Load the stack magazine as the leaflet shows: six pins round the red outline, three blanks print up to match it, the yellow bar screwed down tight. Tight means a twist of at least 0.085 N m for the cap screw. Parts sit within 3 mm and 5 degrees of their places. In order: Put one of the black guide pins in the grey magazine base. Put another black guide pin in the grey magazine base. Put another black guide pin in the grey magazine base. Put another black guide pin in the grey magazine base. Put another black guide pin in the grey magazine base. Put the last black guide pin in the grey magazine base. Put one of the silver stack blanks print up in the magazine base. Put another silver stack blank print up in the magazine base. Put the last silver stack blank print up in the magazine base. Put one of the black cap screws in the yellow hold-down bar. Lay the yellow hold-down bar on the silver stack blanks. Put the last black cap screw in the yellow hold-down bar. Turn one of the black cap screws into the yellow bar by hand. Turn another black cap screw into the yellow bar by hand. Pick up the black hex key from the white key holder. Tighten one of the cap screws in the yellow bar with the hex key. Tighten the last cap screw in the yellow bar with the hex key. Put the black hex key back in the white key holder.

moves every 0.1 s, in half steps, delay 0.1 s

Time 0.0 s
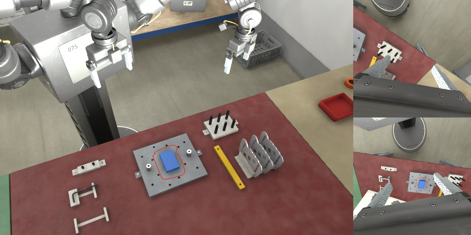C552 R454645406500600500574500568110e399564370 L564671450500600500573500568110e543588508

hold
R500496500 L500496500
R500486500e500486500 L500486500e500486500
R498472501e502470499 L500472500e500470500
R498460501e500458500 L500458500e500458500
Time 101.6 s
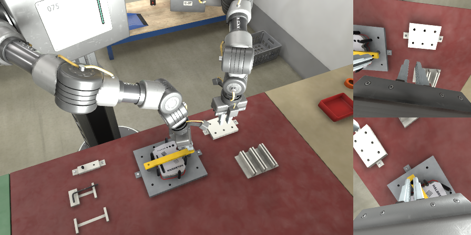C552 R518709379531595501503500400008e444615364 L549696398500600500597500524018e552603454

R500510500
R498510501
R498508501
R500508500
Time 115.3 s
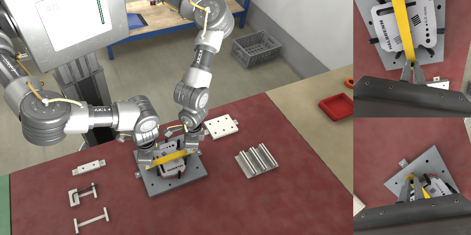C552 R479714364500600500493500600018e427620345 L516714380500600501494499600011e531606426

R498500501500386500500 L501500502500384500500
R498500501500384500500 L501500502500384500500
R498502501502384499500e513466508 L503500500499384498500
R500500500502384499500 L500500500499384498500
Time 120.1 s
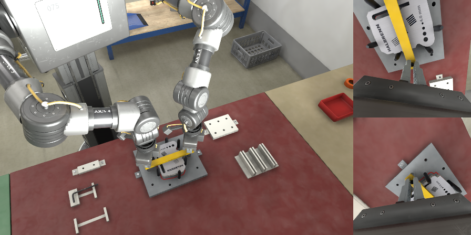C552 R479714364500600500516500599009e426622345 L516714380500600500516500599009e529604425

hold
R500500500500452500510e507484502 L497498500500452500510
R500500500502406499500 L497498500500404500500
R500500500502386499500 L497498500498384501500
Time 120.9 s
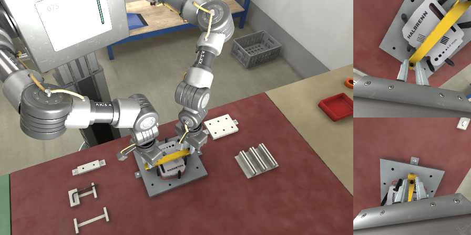C552 R478714364500600500421500562019e429615346 L516714380500600500421500561019e533611428

R500500500502384499500 L500500500500384500500
R500500500500386500500 L500500500500384500500
R498498501500384500500 L500500500500384500500
R500498500502384499500 L500500500500384500500
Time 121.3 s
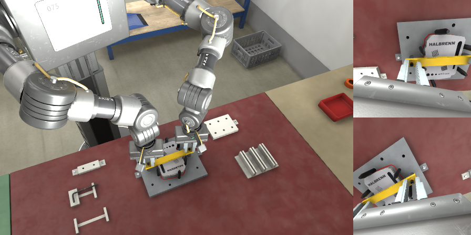C552 R479714364499600500402499481019e431609349 L516714380500600500402500480019e535617430

R500500500502386499500e505488504 L498500501502386499500
R500500500500384497500e500498500 L500500500502384499500e498508501
R499500498500386497500e498504497 L499500498500386500500e501498502
R497500500500384500500e499504498 L499500498500384500500e500498500
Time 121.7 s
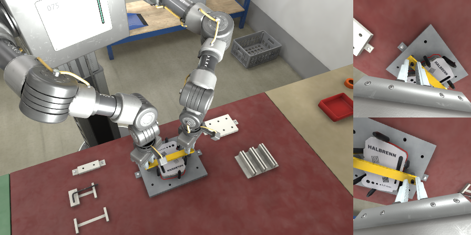C552 R479714364500600500459500409019e433606350 L516714380500600500459500409019e535621432

R498500501500384500500e500498503 L498500501500384500500e500500500
R501500502500384500500e500500500 L498500501500384500500e500500500
R501500502502384499500e499502498 L500498500500384500500e500500500
R500500500502384499500e499500498 L500498500500384500500e500502500
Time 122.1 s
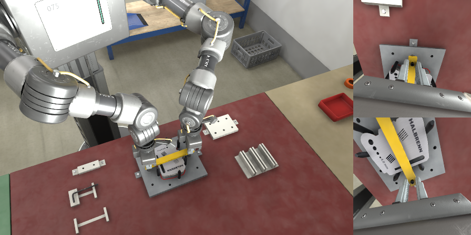C552 R479714364500600500541500409019e433606350 L516714380500600500541500409019e535621432

R499500498502384499500e502500499 L500500500502384499500e498496497
R500500500500382500500e499502498 L500500500502384499500e498502501
R500498500499384498500 L500498500500384500500e501500502
R500500500502386499500 L500500503500384500500e501498502
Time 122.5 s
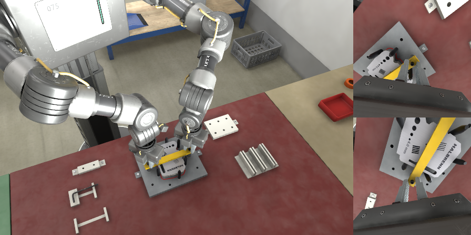C552 R479714364500600500596500471019e433605350 L516714380500600500596500472019e535622432

R501498502500400500481 L501500502500400500481e500496500
R500498500500478500500 L500500500500478500500
R498500501500564500500 L499500498500564500500
R499500498500608500500 L499500498500608500500e497470492
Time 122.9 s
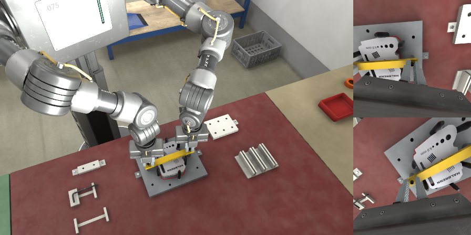C552 R479714364500600500600500499011e435602352 L516714380500600500600500500009e535621432

R500500500500614500500 L497500500500616500500
R500500500500616500500 L497500500500616500500
R500500500500616500500 L497500500500614500500
R500500500500616500500 L497500500500616500500e489468486
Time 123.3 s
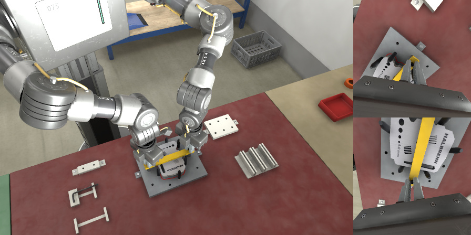C552 R479714364500600500566500425009e431609348 L517714380500600500566500425009e534615430

R498500501500616500500 L497500500500616500500
R498500501500614500500 L497500500500614500500
R498500501501616502500 L497500500500616500500
R498500501501614502500 L497498500500614500500e495488494
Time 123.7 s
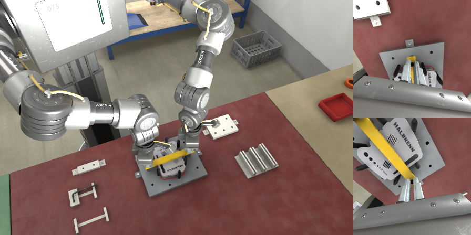C552 R479714364500600500487500401008e428616346 L517714380500600500487500401009e532609427

R498500501500616500500 L497498500500616500500e500498497
R498500501500614500500e497512500 L497498500501614502500e502500503
R498500501500616500500e500504500 L497498500501616502500
R498500501500616503500e501500502 L497498500498616501500e500498500
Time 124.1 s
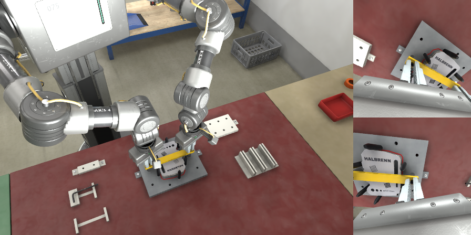C552 R479714364500600500417500445008e427621345 L517714380500600501417501444009e531607426

R498500501501614502500e501506502 L497498500498614501500e506500505
R498500501500614500500e500502500 L497498500500616500500e504500505
R500500503498616501500e501498502 L497498500500616500500e500504500
R500500503498616501500e502502503 L497498500501616502500e501504502
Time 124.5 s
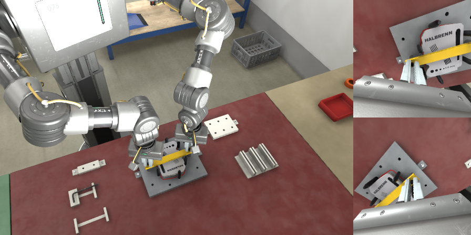C552 R479714364500600500403500526008e426621345 L516714380501600500403501526009e531607426

R500500503500614500500e501500502 L497498500501614502500e501496502
R501500502500616500500e500502500 L497498500498614501500e500502500
R501500502500616500500e500498500 L497498500498616501500e502502503
R501500502500616500500e500496500 L497498500501616502500e500498497
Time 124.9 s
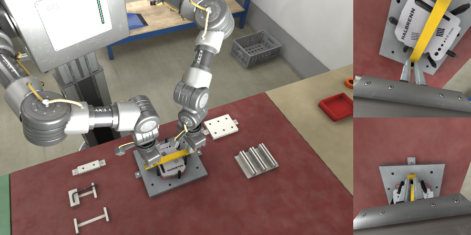C552 R478714364499600500456500590008e427621346 L516714380501600500455500589009e531607426

R501500502500608500500e500496500 L497498500501608502500
R500500500500568500500 L499498498500568500500
hold
R500500500502504499500
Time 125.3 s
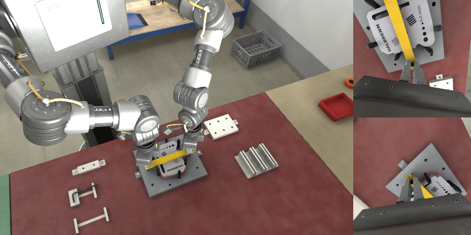C552 R478714364499600500516500599008e427621346 L516714380500600500516500599009e530605425

hold
R500500500500492500510 L499498498500492500510
R500500500500452500500 L499498498500454500500
R501500502502410499500 L499498498498410501500
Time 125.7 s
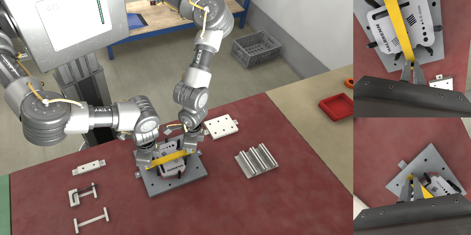C552 R479714364499600500502500600015e427620346 L516714380500600501503499600012e531606426

R500500500500390497500 L500498500498388501500
R500498500499384498500e508466504 L501500502500382500500
R498498501500386500500 L500502503500386500500
R500498500500386500500 L501500502500386500500
